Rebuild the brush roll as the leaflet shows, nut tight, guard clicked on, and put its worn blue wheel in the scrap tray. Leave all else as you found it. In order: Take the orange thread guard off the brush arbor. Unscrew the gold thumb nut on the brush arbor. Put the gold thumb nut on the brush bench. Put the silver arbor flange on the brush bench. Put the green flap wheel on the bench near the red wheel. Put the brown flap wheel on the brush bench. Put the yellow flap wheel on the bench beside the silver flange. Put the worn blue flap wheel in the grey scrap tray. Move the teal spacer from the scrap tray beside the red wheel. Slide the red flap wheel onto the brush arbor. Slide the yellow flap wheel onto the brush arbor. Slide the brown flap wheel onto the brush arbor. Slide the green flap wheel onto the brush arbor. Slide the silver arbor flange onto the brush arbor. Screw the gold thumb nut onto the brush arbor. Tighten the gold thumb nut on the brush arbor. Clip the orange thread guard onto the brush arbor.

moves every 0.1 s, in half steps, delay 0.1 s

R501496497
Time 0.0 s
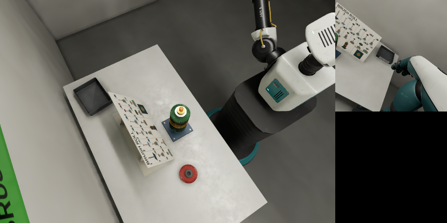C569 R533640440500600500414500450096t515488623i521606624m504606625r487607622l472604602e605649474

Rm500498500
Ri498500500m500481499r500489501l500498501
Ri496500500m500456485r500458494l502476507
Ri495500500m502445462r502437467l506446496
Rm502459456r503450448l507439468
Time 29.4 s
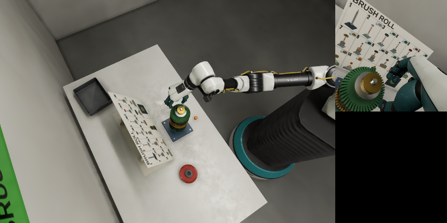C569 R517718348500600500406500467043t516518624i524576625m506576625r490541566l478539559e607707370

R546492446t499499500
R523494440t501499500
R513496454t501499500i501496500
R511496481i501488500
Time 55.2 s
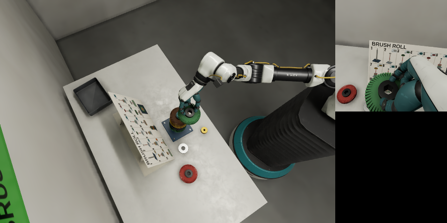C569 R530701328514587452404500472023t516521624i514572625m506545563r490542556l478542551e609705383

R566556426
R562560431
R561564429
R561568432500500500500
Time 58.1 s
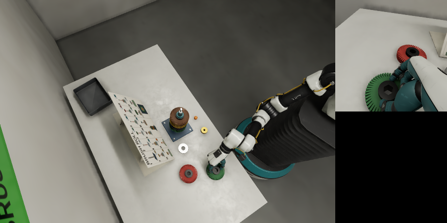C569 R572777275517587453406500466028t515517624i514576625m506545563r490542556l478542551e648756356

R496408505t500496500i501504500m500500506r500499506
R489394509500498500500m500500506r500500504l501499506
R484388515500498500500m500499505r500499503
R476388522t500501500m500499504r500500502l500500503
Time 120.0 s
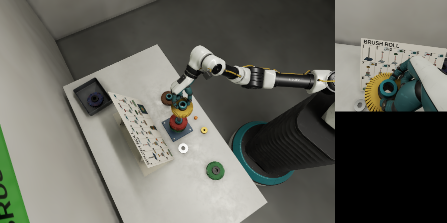C569 R520703339516587452405500469024t515520624i515572625m506545563r490543556l478541551e607701373

hold
hold
hold
hold
R504506500t503520496
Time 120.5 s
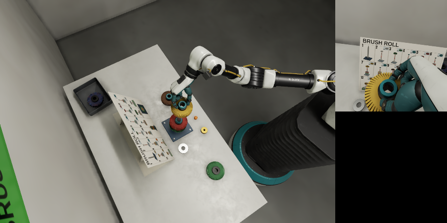C569 R520704340515587452405500470024t515520624i515572625m506545563r490543556l478541551e607701374

R504520500500502500500
R504536500
R503544501
R504540502
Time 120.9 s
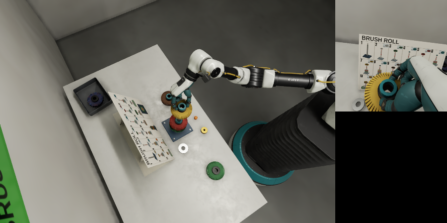C569 R520710339515587452404500470023t516520624i515572625m506545563r490543556l478541551e608704376

R506532501
R504524500
R504524500
R504534500
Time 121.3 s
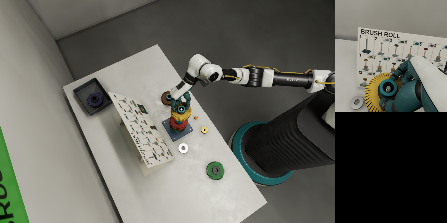C569 R520717339515587452404500470023t516520624i515572625m506545563r490543556l478541551e610708379

R504548500
R503568501
R503582501
R504582500
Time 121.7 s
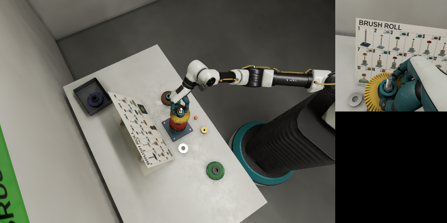C569 R520729339515587452405500470024t516520624i515572625m506545563r490543556l478541551e612712381

R504570500
R504554500
R504540500
R504518500
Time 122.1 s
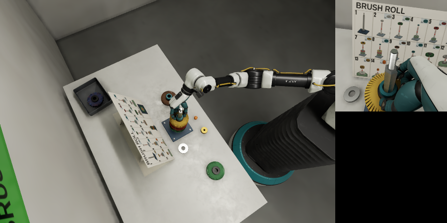C569 R520743339515587452404500470024t516520624i515572625m506545563r490543556l478541551e615717382

R504504500
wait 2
Rt501510498i501491498
R504494500t499500500i500500501
Rt500498500i500502500
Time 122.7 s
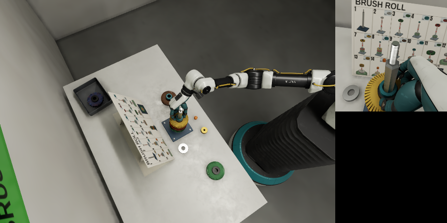C569 R520745339515587452404500470024t516519624i515572625m506545563r490543556l478541551e615718382

R502490503t500496500i500504500
R498480516t500493500i500508500m500499503r500499502l500499501
R495470532i500508500m500499506r500498504l501497503
R489468553500502500500t499497500i500505500r500499503l500498505
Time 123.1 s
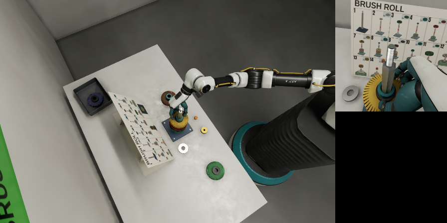C569 R520743341515587452404500470033t516514625i515579626m506545564r490542557l478541552e615717382

R485474565500506500500m500500506r500499506
R486486564500516500500m500500505l500500502
R490502554500528500500m500499505r500499505l501500502
R494520549500534500500r500500502
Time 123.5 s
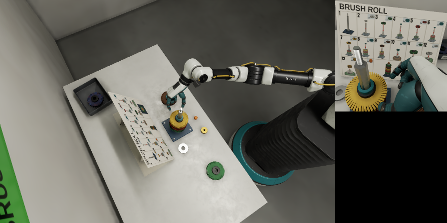C569 R516740353512587451403500478036t515512624i515582626m506544572r490541563l478539556e614712386

R496534548500536500500r500500502l500500502
R497544550501538502500l500500502
R495550551501538502500
R493552552500538500500
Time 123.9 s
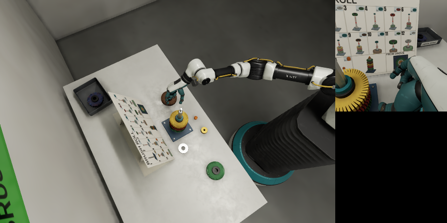C569 R514747363499587450400500503035t515512624i515582626m506543574r490540566l479539558e619714395

R493552555500536500500l500500501
R493550555500536500500
R493548555501538502500
R493542552501538502500
